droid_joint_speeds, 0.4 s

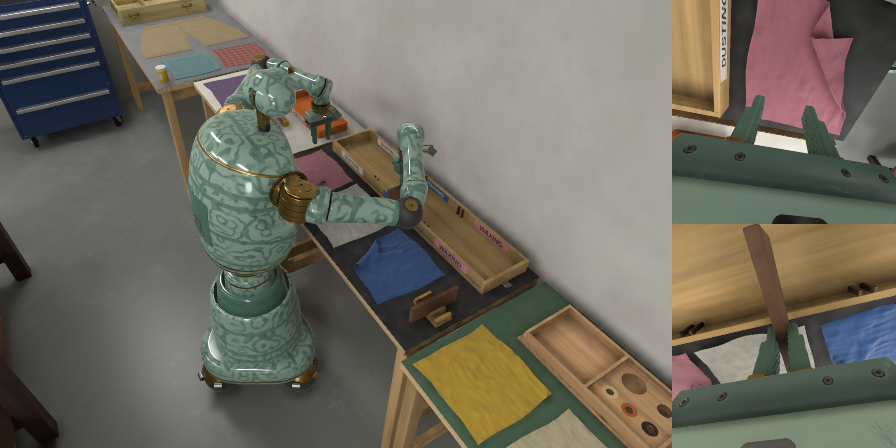R joints 91 33 -65 95 134 -141 113, 545 -170 120, 0 -1 -100, 0 -100 1, 11. L joints 119 51 -93 126 139 -112 23, 418 197 153, 0 0 -100, -100 -2 0, 46. Torso joints 216. Base. Camera -321 -1174 1155, 37 63 -68, 86 -50 1

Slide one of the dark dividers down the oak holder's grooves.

[0.08, -0.74, 0.02, -0.81, -0.32, 0.01, -0.14, 1.00, 0.00, 0.00, 0.00, 0.00, 0.00, 0.00, 0.00, 0.58, 0.000, 0.000, 0.000, 0.000]
